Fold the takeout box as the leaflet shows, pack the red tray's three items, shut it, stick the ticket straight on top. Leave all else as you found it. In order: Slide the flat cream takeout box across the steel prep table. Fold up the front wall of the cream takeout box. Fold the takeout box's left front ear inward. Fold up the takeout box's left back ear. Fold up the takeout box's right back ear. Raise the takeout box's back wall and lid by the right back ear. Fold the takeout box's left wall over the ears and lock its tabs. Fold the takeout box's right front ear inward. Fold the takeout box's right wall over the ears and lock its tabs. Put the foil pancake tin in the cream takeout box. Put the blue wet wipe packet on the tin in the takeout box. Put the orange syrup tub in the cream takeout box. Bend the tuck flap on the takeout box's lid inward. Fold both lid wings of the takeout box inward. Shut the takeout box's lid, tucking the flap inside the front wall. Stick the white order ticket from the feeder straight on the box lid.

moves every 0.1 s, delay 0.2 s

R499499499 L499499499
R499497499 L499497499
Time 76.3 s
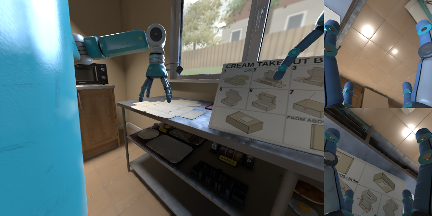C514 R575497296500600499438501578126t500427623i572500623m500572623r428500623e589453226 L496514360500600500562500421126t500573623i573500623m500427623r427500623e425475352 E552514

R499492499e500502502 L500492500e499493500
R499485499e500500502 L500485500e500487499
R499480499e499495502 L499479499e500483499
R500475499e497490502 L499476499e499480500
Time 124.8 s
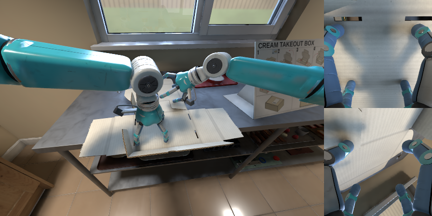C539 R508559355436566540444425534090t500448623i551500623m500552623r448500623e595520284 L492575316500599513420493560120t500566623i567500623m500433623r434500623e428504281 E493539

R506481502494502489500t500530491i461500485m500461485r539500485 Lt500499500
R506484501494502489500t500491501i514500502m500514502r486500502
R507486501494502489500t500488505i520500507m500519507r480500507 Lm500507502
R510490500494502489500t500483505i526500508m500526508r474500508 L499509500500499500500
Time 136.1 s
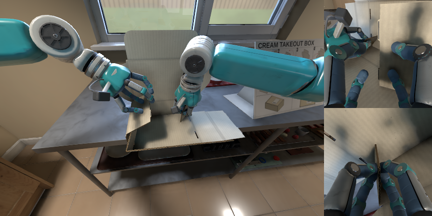C539 R522567330502597524477477595001t500493622i507500622m500507622r492500623e587519288 L489544319571570510460551424053t500534623i532500623m500468623r468500623e393502270 E493539

Lt500502500i503500500m500497500r497500500
L496504500499500505500
L490510499499500512500
L487512499498500518500t500504500i502500500m500498500r497500500
L488511499497500522500t500505501i502500500m500498500
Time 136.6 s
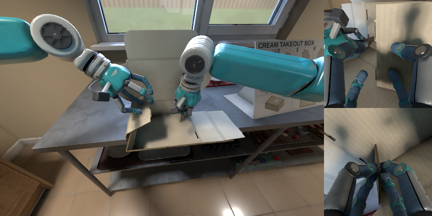C539 R522567330502597524477477595001t500493622i507500622m500507622r492500623e587519288 L487545319567574509457548424054t500534623i534500623m500466623r467500623e393501271 E493539

Rm500476483 L489509499497500525500t500505501i502500500m500498500r495500500
L489508499497499527500t500504501i502500500m500498500r494500501
L486506498498499520500i504500500m500496500
L483507496499500509500t500500499m500496500
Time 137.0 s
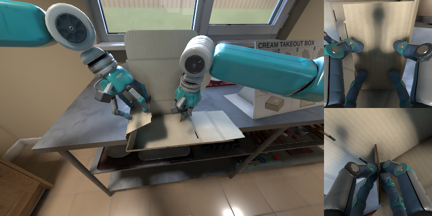C539 R522567330502597524477477595001t500493622i507500622m500507622r492500623e587519288 L482550318539592505444528422061t500538624i536500623m500464623r464500623e398493277 E493539

L485507493500500503500t500503499i506500500m500493500r496500500
L491505489t500501500i504500501m500495501r498500500
L497502486501500501500t500505500i509500501m500492500r495500500
L499501485t500502500i507500501m500496500r498500500
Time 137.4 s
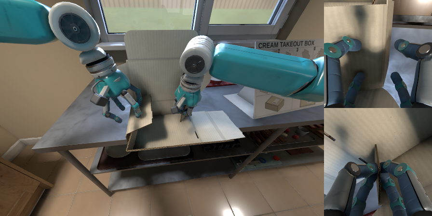C539 R522567330502597524477477595001t500493622i507500622m500507622r492500623e587519288 L476553316526596505442520421069t500541623i540500623m500458623r460500623e400490279 E493539

L500501484500500501500t500506500i512500500m500493500r494500500
L501501484501500501500t500502500i509500500m500500501r498500500e497498499
L501501484501501501500t500506500i514500500m500497500r493500500
L501500484501501501500t500502500i511500500m500501500r497500500
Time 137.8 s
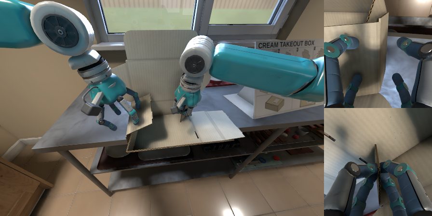C539 R522567330502597524477477595001t500493622i507500622m500507622r492500623e587519288 L475553309525597506442520421080t500545623i545500623m500451623r456500623e397490277 E493539

L501500484t500507500i515500499m500495500r492500500
L501501484500500501500t500502500i510500499m500499500r497500500
L500500484500500501500t500507500i503500500m500493500r493500500
L501500484501500501500t500503500i495500501m500497500r497500500
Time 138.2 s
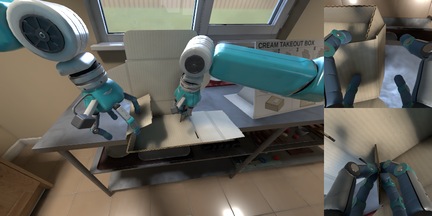C539 R522567330502597524477477595001t500493622i507500622m500507622r492500623e587519288 L475553303524597507441521422088t500550623i558500623m500449623r450500624e395490277 E493539

L501500484t500507500i499500501m500491500r493500500
L500500485500501501500t500502500i497500501m500496500r498500500
L500502487502501502500t500506499i504500500m500492499r493500499
L500503488505500502500t500502500i501500500m500497500r498500500
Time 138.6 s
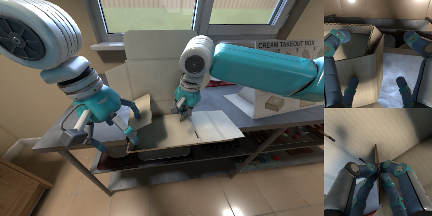C539 R522567330502597524477477595001t500493622i507500622m500507622r492500623e587519288 L475553296523597509441521422102t500556623i558500623m500441623r444500624e393490276 E493539

L500506489513500502500t500507500i506500500m500493500r493500500
L499509492522501503500t500502500i501500500m500499500r499500500
L500510495526501503500t500505500i505500500m500497500r495500500
L500510498527500503500t500501500i502500500m500501501r498500500
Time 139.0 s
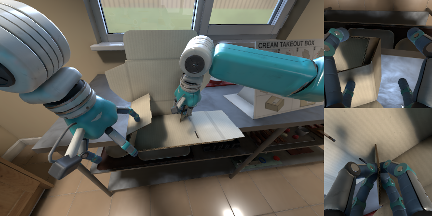C539 R522567330502597524477477595001t500493622i507500622m500507622r492500623e587519288 L474556292519595524440530426116t500562623i561500623m500432622r439500624e393493274 E493539

L500509503526500504500t500502500i503500500r497500500
L500508508524501503500t500498500i499500500m500503501r501500500
L500505514516501502500m500506501e506509498
L500502519505500501500t500496500i497500500m500506501r504500500e503496504
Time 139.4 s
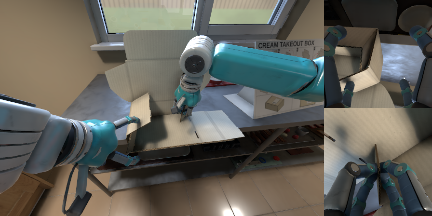C539 R522567330502597524477477595001t500493622i507500622m500507622r492500623e587519288 L474560293515580559438554443119t500564623i564500624m500431623r436500624e395503271 E493539

L500501522498500500500t500496500i496500500m500506501r504500500
L499500522496500500500i501500500m500506501
L499500516t500499500m500506501
L500500508t500501501i495500501r503500501
